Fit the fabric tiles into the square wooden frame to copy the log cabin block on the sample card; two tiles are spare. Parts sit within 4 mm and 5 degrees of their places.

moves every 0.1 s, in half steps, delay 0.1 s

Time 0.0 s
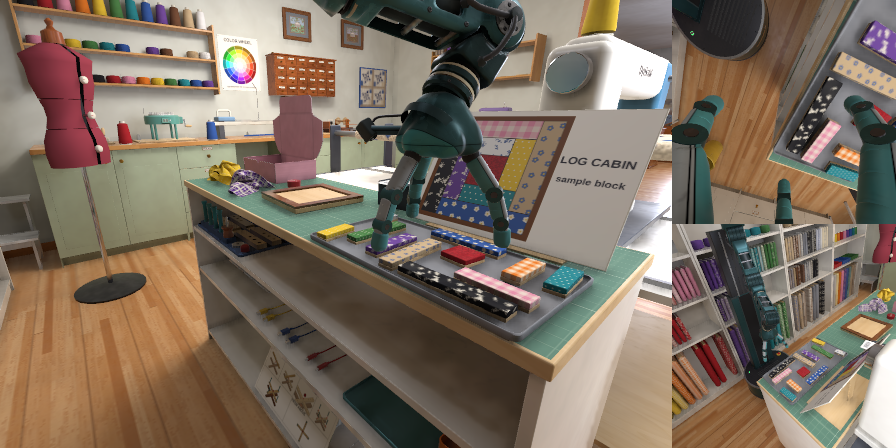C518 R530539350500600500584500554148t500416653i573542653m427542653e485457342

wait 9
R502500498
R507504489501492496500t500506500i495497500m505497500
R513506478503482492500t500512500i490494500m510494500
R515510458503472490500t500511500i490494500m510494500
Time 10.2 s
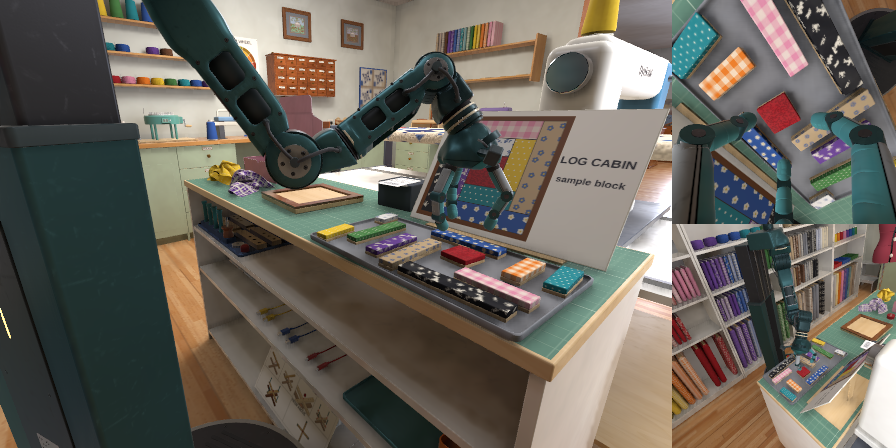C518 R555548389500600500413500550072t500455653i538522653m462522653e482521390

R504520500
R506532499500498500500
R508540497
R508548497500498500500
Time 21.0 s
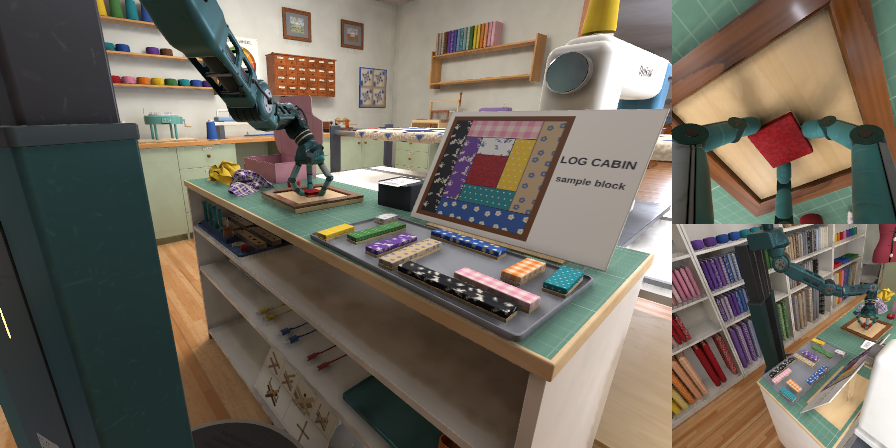C518 R479563510500600500409500542056t500461646i527516644m467519646e450496453

Rt500504499i499500499m504496499
Rt500501500i499500500m501500500
Rt500499501i501500501m499500501
Rt500500502i501501503m499501503
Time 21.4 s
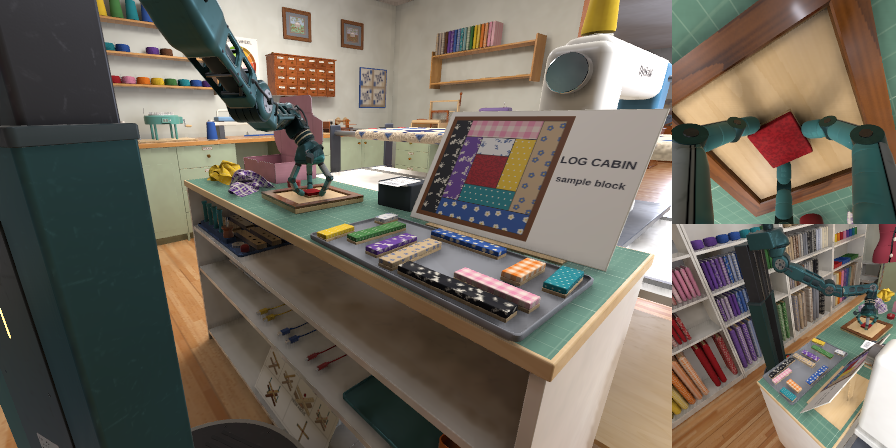C518 R479563510500600500409500542057t500460647i527516644m466520646e450496453

Rt500499503i502501504m498501504
Rt500498504i502501505m498501504
Rt500492506i507504506m494503505
Rt500490505i508505504m493504504
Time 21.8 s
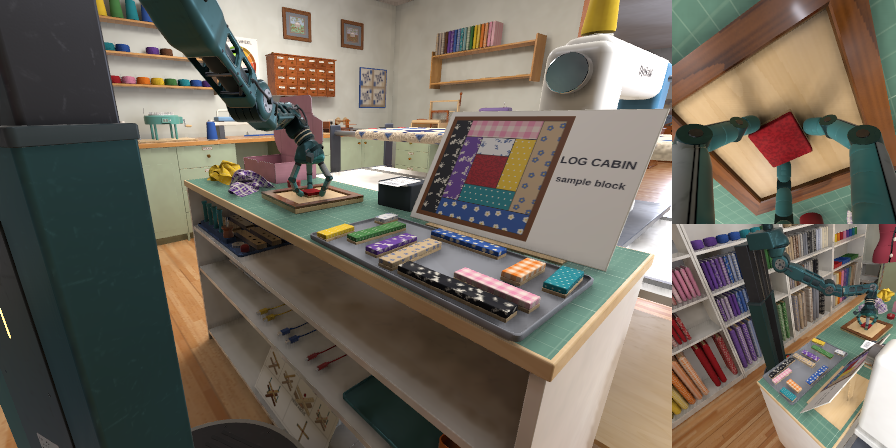C518 R479562510500600501409500542060t500460650i530517649m464521650e450496453

Rt500489504i508504502m493504503
Rt500490502i507504501m494503502
Ri506504501m495503501
Rt500492501m495503501
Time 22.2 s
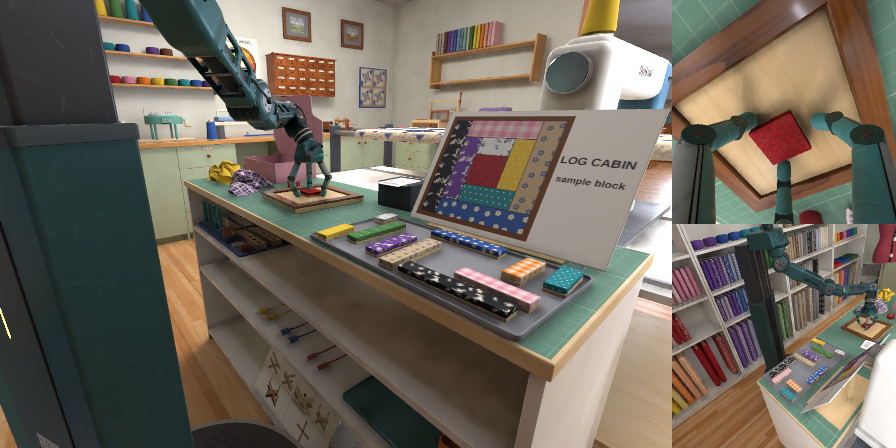C518 R479561510501600501409500542074t500454654i539522652m460523653e450496453

R502506498t500494500
R502492498i503502500
R505474493t500498499m498501500
R516456482498502500500t500502499i497498500m504497499
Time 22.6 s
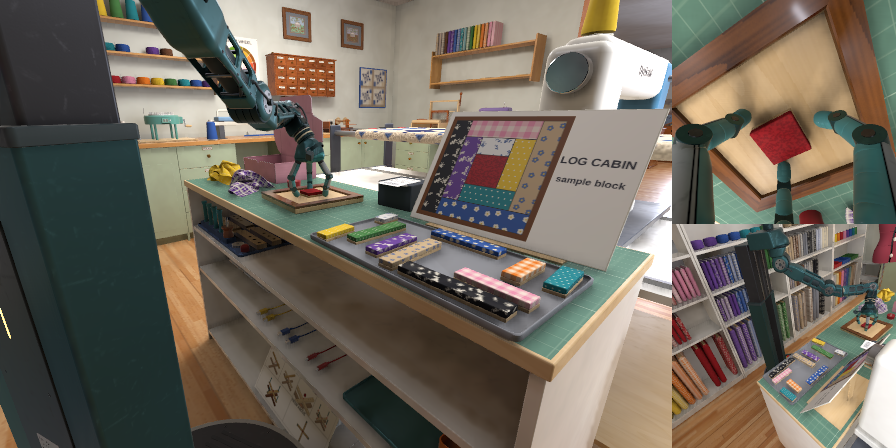C518 R479560510500600500409500542084t500448654i542524653m456525654e450497453

R533456460500506500500t500507499i491495499m510494498
R552470433500508500500t500503499i498499500m502499499
R568484417500510500500t500502499i499499499m502499499
R576492412500512500500t500501500i503502500m497502500
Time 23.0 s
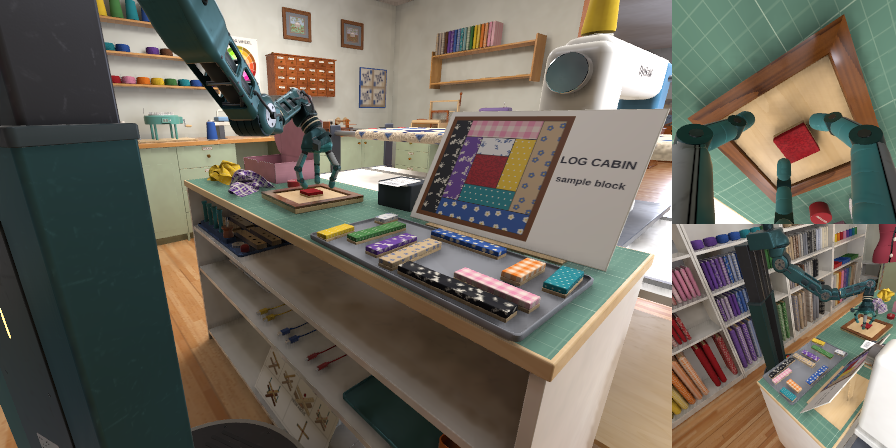C518 R487553500500600501411500546073t500453652i537522652m462522652e453504447

R578496412500512498500
R576498412501512496500
R572500413501512496500
R569500409501514496500
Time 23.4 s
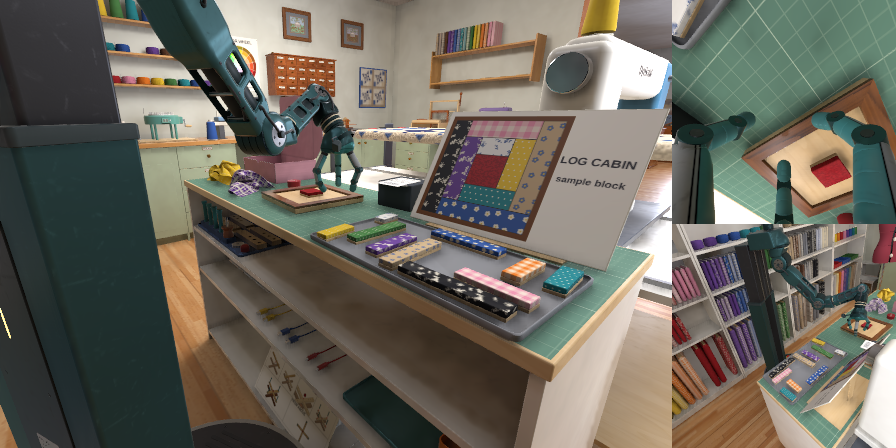C518 R503552482501600502415500553075t500454653i539523652m460523652e459513435

R567500407500516496500
R565500405498516498500
R563504410496518500500
R561508420497520504500
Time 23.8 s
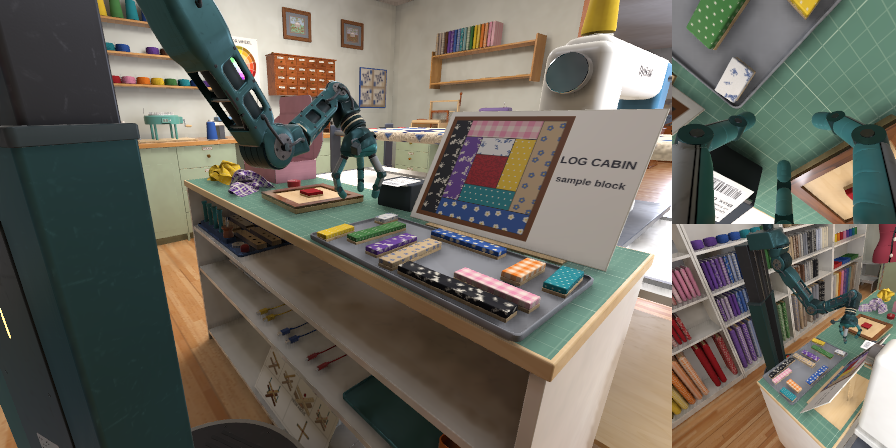C518 R517552462503600502422501562075t500454653i539523652m460523652e464519424

R555510437497518504500
R551512457497514504500
R539512477498510502500
R525512491
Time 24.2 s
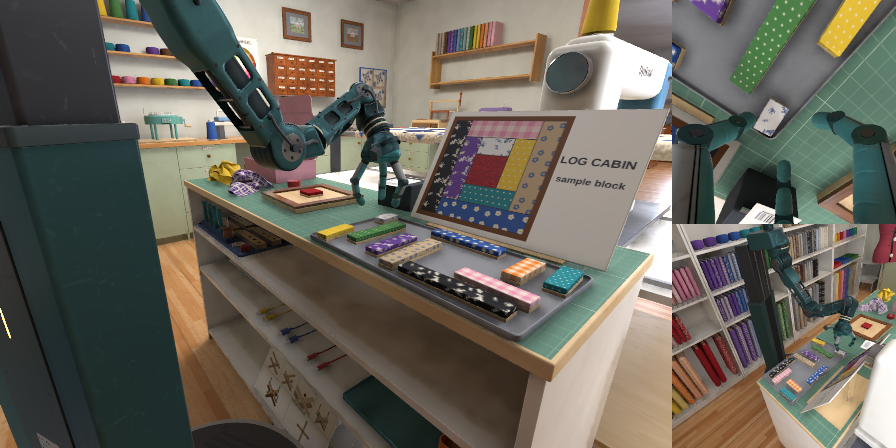C518 R528554450500600500430500571075t500454653i539523652m460523652e471519419

R512508497
R504504500
hold
hold
hold
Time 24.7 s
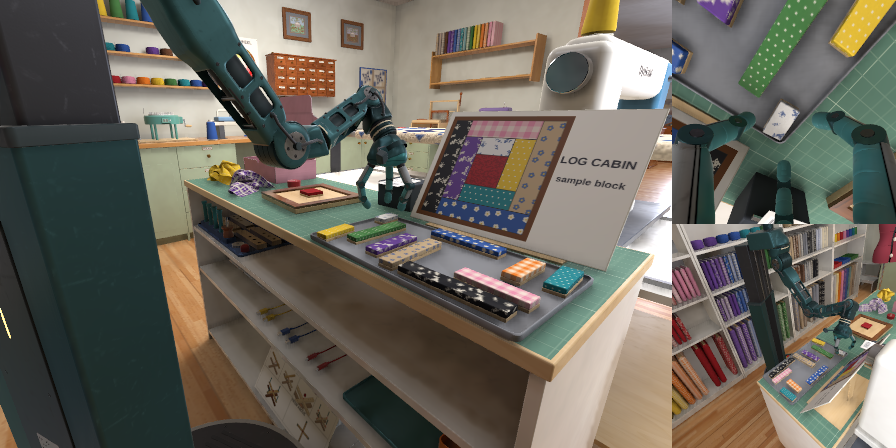C518 R530556449500600500430500572075t500454653i539523652m460523652e473518418

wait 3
R498506500t500505496i494497493m504497496
R498512500t500510490i490494486m509495488
R498520500500502500500t500511487i495497493m509495489
R498524500t500504494i496498493m504498493
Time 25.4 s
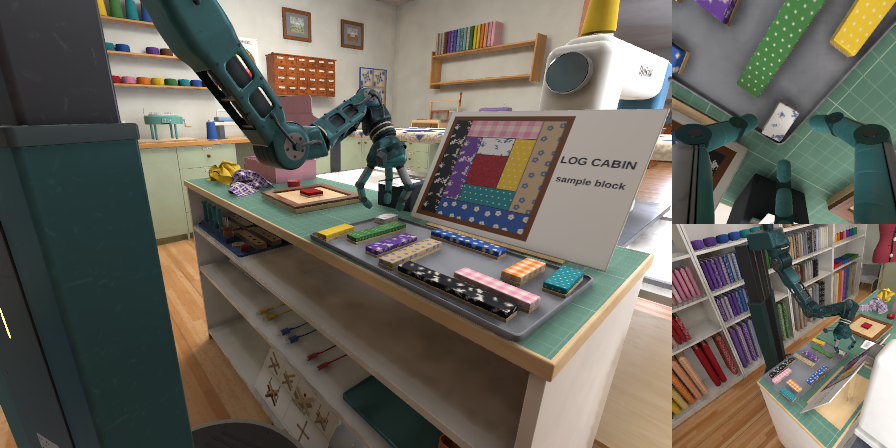C518 R530557449500600500430500572063t500459648i533519646m465520648e472518418

R496530500t500502496m502499496
R498532500
R498528500
R500522500t500501501i499499499m502499499
